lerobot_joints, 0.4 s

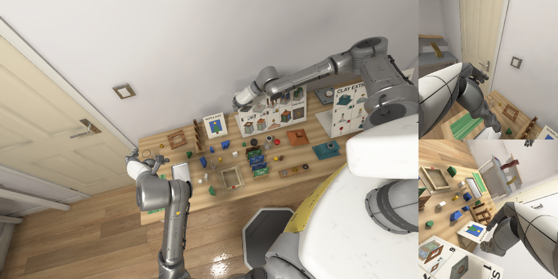R joints 42 71 -65 114 61 -30 -23, 622 -280 1048, 38 -9 -92, 27 96 2, 17, tips 15 27 134, 16 73 135, 7 47 80, -11 43 71. L joints 22 36 -17 138 15 -89 90, 607 223 1258, 45 -52 -72, -82 -55 -11, 104, tips 9 10 133, 25 -112 135, 7 -113 135, -11 -113 131. Torso joints 928. Base. Camera 179 204 1853, 45 -25 -86, -68 -72 -15
{"right_j1.pos": 42.1, "right_j2.pos": 70.7, "right_j3.pos": -64.5, "right_j4.pos": 114.3, "right_j5.pos": 61.5, "right_j6.pos": -30.0, "right_j7.pos": -22.7, "right_grip.pos": 16, "right_thumb_x.pos": 14.8, "right_thumb_y.pos": 27.3, "right_thumb_z.pos": 133.9, "right_index_x.pos": 16.3, "right_index_y.pos": 73.5, "right_index_z.pos": 135.0, "right_middle_x.pos": 6.8, "right_middle_y.pos": 46.8, "right_middle_z.pos": 80.5, "right_ring_x.pos": -10.7, "right_ring_y.pos": 43.1, "right_ring_z.pos": 71.0, "left_j1.pos": 22.4, "left_j2.pos": 35.7, "left_j3.pos": -17.1, "left_j4.pos": 137.7, "left_j5.pos": 14.7, "left_j6.pos": -89.1, "left_j7.pos": 90.2, "left_grip.pos": 100, "left_thumb_x.pos": 8.8, "left_thumb_y.pos": 9.9, "left_thumb_z.pos": 133.1, "left_index_x.pos": 24.9, "left_index_y.pos": -112.5, "left_index_z.pos": 134.8, "left_middle_x.pos": 6.5, "left_middle_y.pos": -112.6, "left_middle_z.pos": 135.3, "left_ring_x.pos": -11.4, "left_ring_y.pos": -113.2, "left_ring_z.pos": 131.3, "t1.pos": 928.1, "forward.pos": 0.0, "left.pos": 0.0, "turn_left.pos": 0.0}

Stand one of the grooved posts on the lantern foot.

{"right_j1.pos": 42.7, "right_j2.pos": 53.6, "right_j3.pos": -62.1, "right_j4.pos": 103.7, "right_j5.pos": 45.3, "right_j6.pos": -38.9, "right_j7.pos": -8.7, "right_grip.pos": 16, "right_thumb_x.pos": 14.8, "right_thumb_y.pos": 26.8, "right_thumb_z.pos": 133.7, "right_index_x.pos": 16.4, "right_index_y.pos": 73.6, "right_index_z.pos": 135.1, "right_middle_x.pos": 6.7, "right_middle_y.pos": 46.6, "right_middle_z.pos": 80.4, "right_ring_x.pos": -10.7, "right_ring_y.pos": 43.1, "right_ring_z.pos": 71.1, "left_j1.pos": 22.3, "left_j2.pos": 35.8, "left_j3.pos": -17.1, "left_j4.pos": 137.8, "left_j5.pos": 14.8, "left_j6.pos": -89.0, "left_j7.pos": 90.2, "left_grip.pos": 100, "left_thumb_x.pos": 8.8, "left_thumb_y.pos": 9.9, "left_thumb_z.pos": 133.1, "left_index_x.pos": 24.9, "left_index_y.pos": -112.5, "left_index_z.pos": 134.8, "left_middle_x.pos": 6.5, "left_middle_y.pos": -112.5, "left_middle_z.pos": 135.3, "left_ring_x.pos": -11.4, "left_ring_y.pos": -113.2, "left_ring_z.pos": 131.3, "t1.pos": 928.1, "forward.pos": 0.1, "left.pos": 0.0, "turn_left.pos": 0.0}
